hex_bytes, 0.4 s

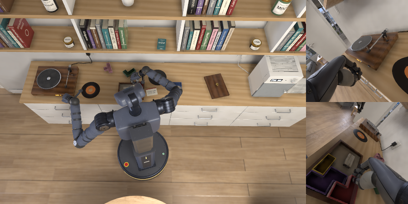R -156 1761 1013, 2 100 -1, -100 2 7, 0, tips 15 40 124, 24 53 125, 6 54 125, -10 42 56, -22 42 51. L -702 1712 829, -11 97 22, 86 21 -47, 0, tips 15 -45 123, 24 -51 125, 6 -51 124, -10 -43 56, -22 -42 51. Base. Camera 1829, 0 91 42, 100 0 0

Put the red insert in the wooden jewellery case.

7E3807837800800800FFF800800800800800800800800800800800800800800800800800800800800800FFF800800800800800800800800800800800800800800800800800800
